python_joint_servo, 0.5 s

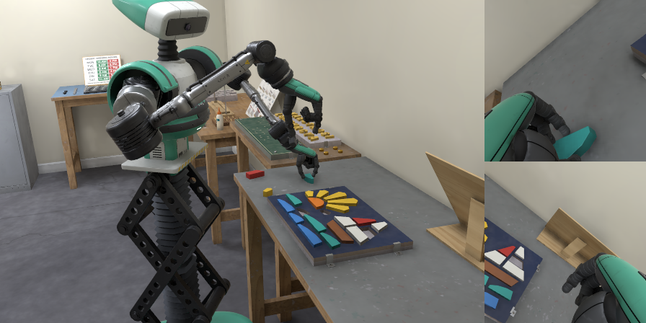R joints 72 69 -46 109 86 -80 8, 476 -262 1219, 1 0 -100, 87 49 1, 27, tips 15 18 125, 15 76 126, 7 44 74, -10 40 66, -21 39 60. L joints 41 81 -80 120 15 -59 101, 385 367 867, 3 1 -100, -86 -51 -3, 14, tips 15 -26 124, 15 -68 125, 7 -43 74, -10 -40 66, -21 -39 59. Torso joints 363. Base. Camera 665 -1371 1522, -28 90 -32, 96 28 -5
right.servo_j([1.265, 1.197, -0.804, 1.908, 1.507, -1.393, 0.138])
right.gripper.move(0.027)
right.move_thumb(0.015, 0.018, 0.125)
right.move_index(0.015, 0.076, 0.126)
right.move_middle(0.007, 0.044, 0.074)
right.move_ring(-0.010, 0.040, 0.066)
right.move_little(-0.021, 0.039, 0.060)
left.servo_j([0.716, 1.419, -1.394, 2.092, 0.270, -1.024, 1.756])
left.gripper.move(0.014)
left.move_thumb(0.015, -0.026, 0.124)
left.move_index(0.015, -0.068, 0.125)
left.move_middle(0.007, -0.043, 0.074)
left.move_ring(-0.010, -0.040, 0.066)
left.move_little(-0.021, -0.039, 0.059)
torso.move(0.363)
base.move(0.000, 0.000, 0.000)

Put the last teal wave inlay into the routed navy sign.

right.move_little(-0.021, 0.040, 0.060)
left.servo_j([0.718, 1.422, -1.392, 2.098, 0.274, -1.027, 1.754])
left.gripper.move(0.000)
left.move_thumb(0.015, -0.031, 0.124)
left.move_index(0.015, -0.064, 0.125)
left.move_middle(0.007, -0.043, 0.072)
left.move_ring(-0.010, -0.040, 0.063)
left.move_little(-0.021, -0.039, 0.057)
